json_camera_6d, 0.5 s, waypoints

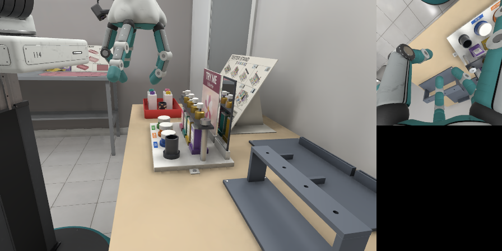R -97 -101 458, -3 94 34, 98 -3 18, 50, tips 0 -33 147, 113 -36 129, 20 27 147, -19 27 147, -113 -37 129. Base. Camera 299, 3 -94 -33
{"arm": {"position": [-0.097, -0.101, 0.458], "rotation": [-0.174, -0.336, 0.925, 0.984, -0.028, 0.175], "gripper": 0.050, "thumb": [0.000, -0.033, 0.147], "index": [0.113, -0.036, 0.129], "middle": [0.020, 0.027, 0.147], "ring": [-0.019, 0.027, 0.147], "little": [-0.113, -0.037, 0.129]}, "base": [0.000, 0.000, 0.000]}

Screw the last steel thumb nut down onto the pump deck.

{"done": true}
